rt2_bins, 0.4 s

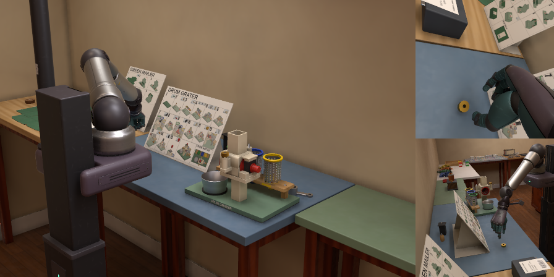R 530 538 965, 1 0 -100, 63 77 0, 28, tips 15 17 124, 15 77 125, 7 43 74, -10 40 66, -21 40 59. Base. Camera -870 -1382 1759, 66 68 -32, 72 -69 0

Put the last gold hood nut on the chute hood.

0 128 128 116 129 127 133 179 128 128 128 128 128 128 128 128 128 128 128 128 128 128 128 128 128 128
